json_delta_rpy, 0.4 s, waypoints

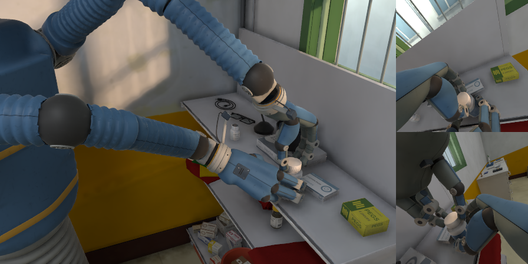R 839 322 52, 47 67 -57, 82 -57 0, 57, tips 27 32 198, 42 115 200, 12 115 199, -19 69 90. L 845 332 126, 0 0 -100, -50 -86 0, 44, tips 26 -38 198, 42 -107 199, 10 -108 199, -18 -69 90. Camera 968 -630 710, -36 81 -46, 92 40 -2

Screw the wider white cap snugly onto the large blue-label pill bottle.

{"right": {"position": {"x": -0.4, "y": -0.7, "z": -0.1}, "rotation": {"roll": 0.0, "pitch": -0.1, "yaw": 0.1}, "grip": 0.27, "thumb": {"thumb_x": 1.9, "thumb_y": 32.9, "thumb_z": -7.1}, "index": {"index_x": -1.9, "index_y": -17.8, "index_z": -4.0}, "middle": {"middle_x": -0.8, "middle_y": -16.0, "middle_z": -5.0}, "ring": {"ring_x": 0.0, "ring_y": 0.1, "ring_z": 0.0}}, "left": {"position": {"x": 0.2, "y": -1.5, "z": -3.1}, "rotation": {"roll": 0.1, "pitch": -0.2, "yaw": -41.1}, "grip": 0.19, "thumb": {"thumb_x": 1.8, "thumb_y": -31.2, "thumb_z": -8.0}, "index": {"index_x": -1.9, "index_y": 14.7, "index_z": -3.8}, "middle": {"middle_x": -0.2, "middle_y": 13.9, "middle_z": -4.9}, "ring": {"ring_x": 0.0, "ring_y": -0.1, "ring_z": 0.0}}}
